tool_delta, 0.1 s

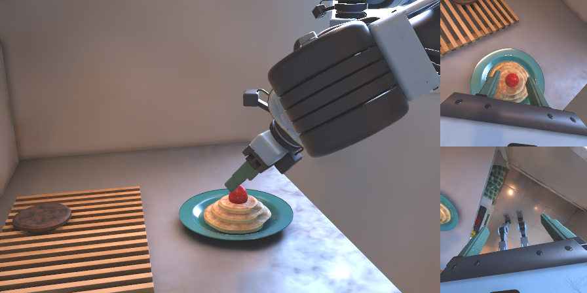R 283 178 1063, 0 100 0, 60 0 80, 110. L 38 318 780, -55 75 36, 55 1 84, 55. Base. Camera 1204, 0 31 95, 100 1 0

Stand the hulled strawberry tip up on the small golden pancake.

R500500500 L516499460500491500500 B500500500
